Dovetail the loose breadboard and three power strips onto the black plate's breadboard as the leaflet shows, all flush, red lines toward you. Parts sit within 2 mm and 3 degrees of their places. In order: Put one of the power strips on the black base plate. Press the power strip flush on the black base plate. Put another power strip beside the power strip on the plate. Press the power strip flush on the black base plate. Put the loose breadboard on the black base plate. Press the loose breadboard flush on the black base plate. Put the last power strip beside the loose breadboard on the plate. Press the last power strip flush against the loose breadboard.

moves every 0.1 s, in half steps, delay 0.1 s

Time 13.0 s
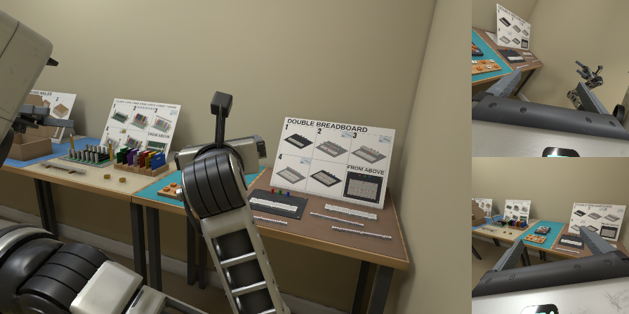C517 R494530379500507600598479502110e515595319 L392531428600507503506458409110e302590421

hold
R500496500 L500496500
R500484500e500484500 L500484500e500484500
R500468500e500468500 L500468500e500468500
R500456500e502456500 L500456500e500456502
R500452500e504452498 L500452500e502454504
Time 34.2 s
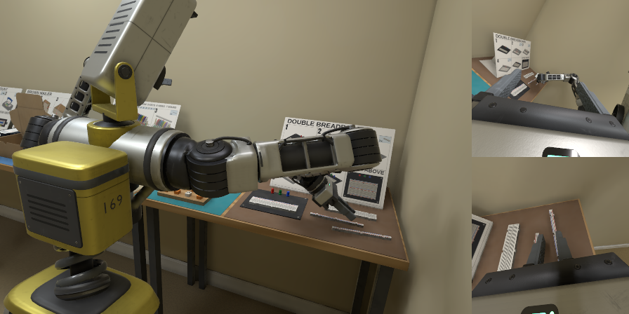C517 R592600444577560478472500404022e562535393 L445505483600507493497458409110e355564485

R512524492e500508502
Re500504502
R498504500
hold
hold
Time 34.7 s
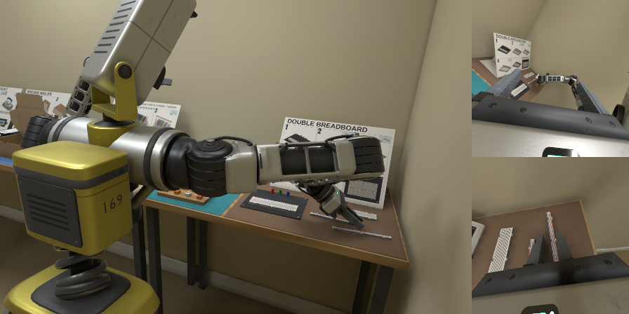C517 R596605442578559478472500404022e563538391 L445505483600507494497458409110e355564485

hold
hold
hold
R500510500
R500520500
R500522500
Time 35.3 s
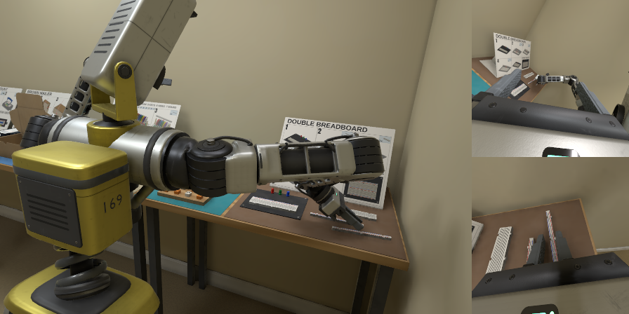C517 R596606442578559478473500404022e563538391 L445505483600507494497458409110e355564485

R500516500
R500510500
hold
hold
hold
R500500500500500500478
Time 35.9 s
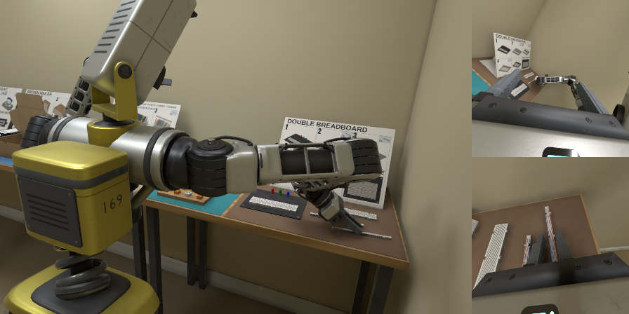C517 R596609442578559478472500404022e563539393 L445505483600507494497458409110e355564485

hold
hold
hold
R498488500
R496468502
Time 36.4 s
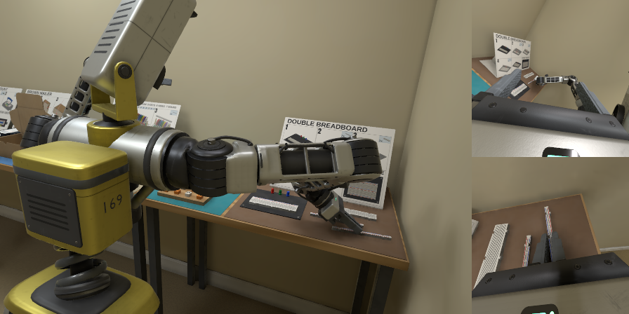C517 R596609442578559478472500404008e563539393 L445505483600507494497458409110e355564485

R478454512500502500500
R451452525500504502500
R429462538500504502500
R415478546500504502500e483486566
R411492546500504502500
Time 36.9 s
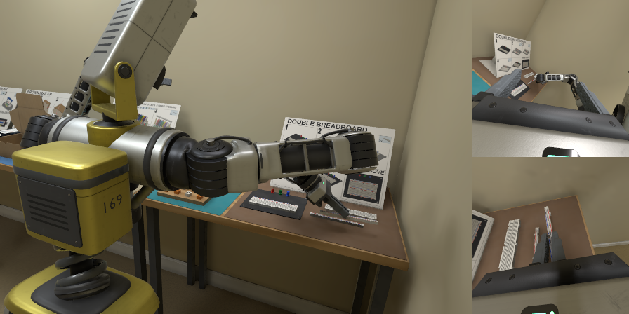C517 R584598448576560476470500404008e562536396 L445505483600507494497458409110e355564485

R411496546500504502500
R411500546500504502500
R411502548502504502500e462502577
R409502548502504502500e456488575
R409500546502504502500e444478579
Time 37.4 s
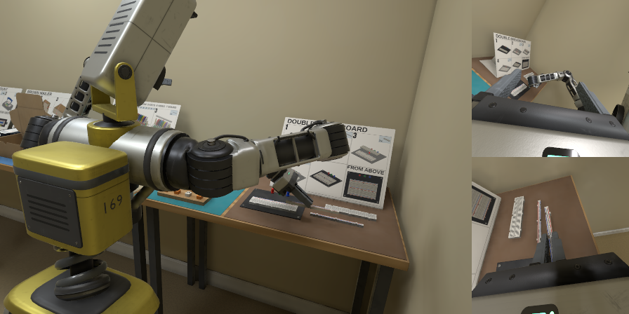C517 R559598461574561474467500406008e554536416 L445505483600507494497458409110e355564485

R411502546500504502500e438482577
R413506548500504504500e434488571
R421512542e437494561
R435518533502502502500
R457522523
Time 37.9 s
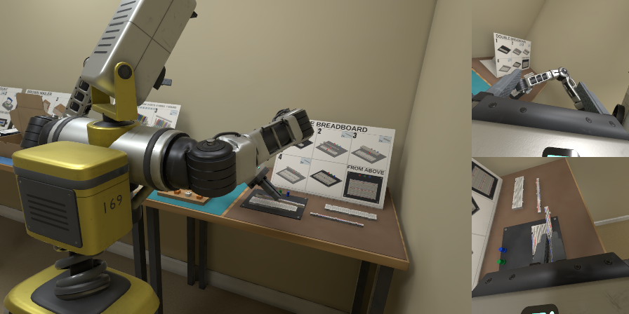C517 R536600472572563472464500407008e537532436 L445505483600507494497458409110e355564485

R480524512
R494518504
R500510500
hold
hold
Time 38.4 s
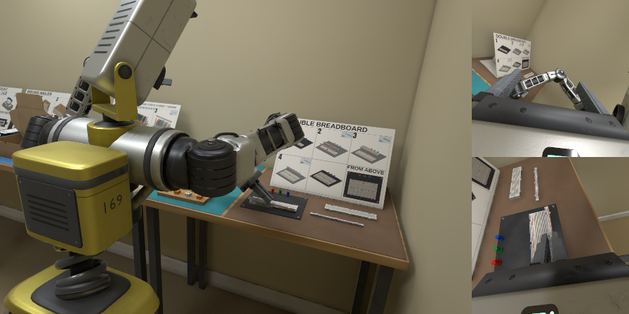C517 R532604475572564472464500407008e532536440 L445505483600507494497458409110e355564485

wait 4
R498502498
R496504498
R498506500
R500506502
R502504502
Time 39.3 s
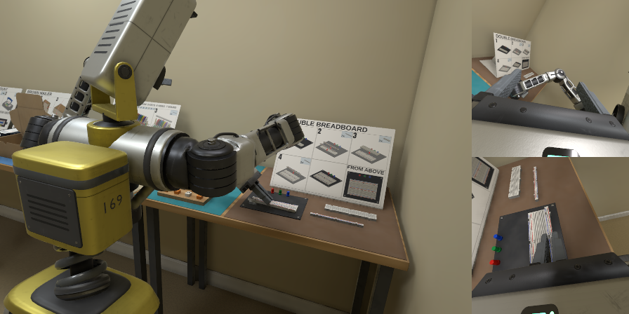C517 R532605474572564472464500407008e532536440 L445505483600507494497458409110e355564485

R504502500
R502502498
R500504498500500498500
R498506500
R498508500498500498500
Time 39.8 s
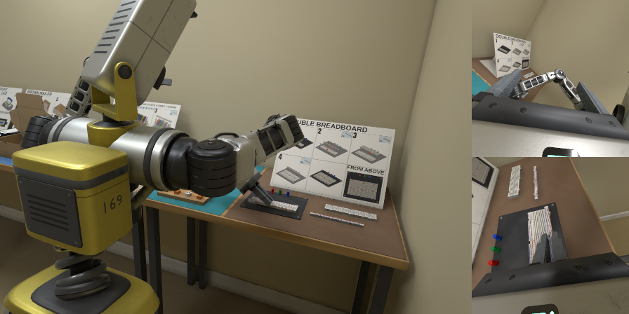C517 R532606474572563472464500407008e532537440 L445505483600507494497458409110e355564485

R500506500498500496500
R500504500498500494500
R500502500498500494500
R500500500
hold
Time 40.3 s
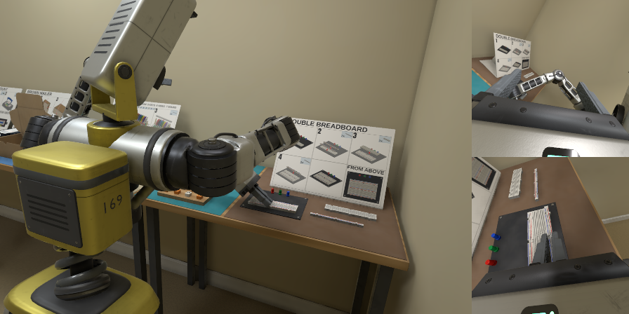C517 R532607474575559471464500407008e530538442 L445505483600507494497458409110e355564485

hold
R500498500500500500540
hold
R500500500
hold
R502498502
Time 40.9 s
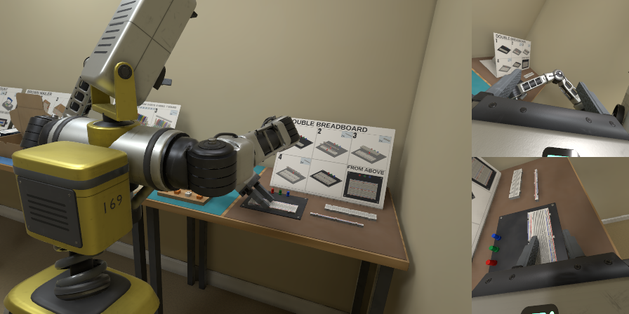C517 R532607474575559471464500407048e530538442 L445505483600507494497458409110e355564485

R504492506
R510490518
R519496536
R519504536
R512510518
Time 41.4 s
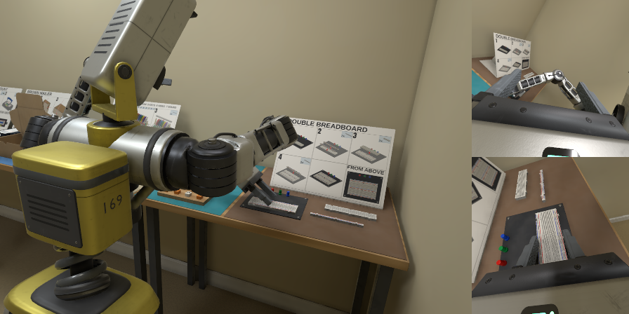C517 R535606480575559471463500407048e529538443 L445505483600507494497458409110e355564485

R504510504
R500510500
R498508500
hold
R500506500
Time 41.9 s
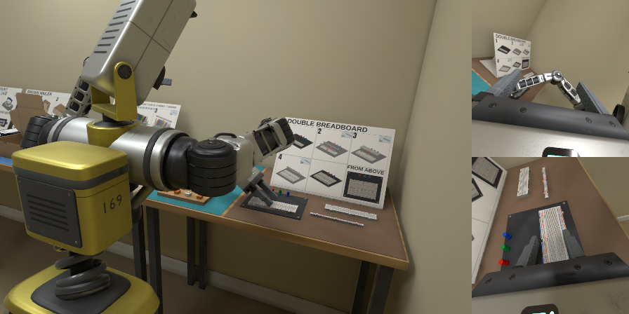C517 R536607481575559471464500407048e528540444 L445505483600507494497458409110e355564485

R500506500500500502500
R500506500
hold
R504494500
R508472498
R530456497
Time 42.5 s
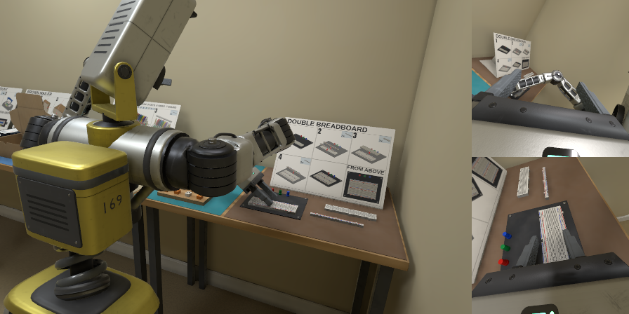C517 R536607481575559470464499407048e528540444 L445505483600507494497458409110e355564485

R562456491500502498500
R590470490
R600484488
R602492488500502500500
R604498488500502498500
